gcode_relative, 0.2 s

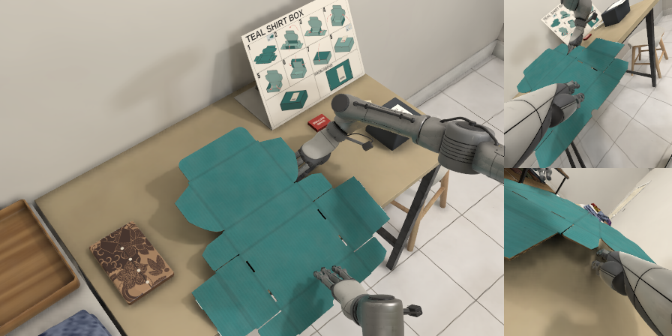R 773 -205 -18, 16 15 -98, 8 98 17, 39, tips 31 105 101, 29 155 104, 5 165 110, -19 157 105. L 391 29 24, -3 1 -100, -94 34 3, 38, tips 30 -105 101, 29 -155 104, 5 -164 113, -19 -156 105. Base. Camera 151 529 1148, 49 -41 -77, -64 -77 1

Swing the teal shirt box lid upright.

T1 G91 G1 X0.0 Y0.0 Z0.0 A0.0 B0.0 C0.0 S38.9
T2 G91 G1 X12.0 Y-8.8 Z6.1 A-0.2 B-0.1 C0.5 S36.9
T2 M100 (middle) -0.3 2.5 3.3
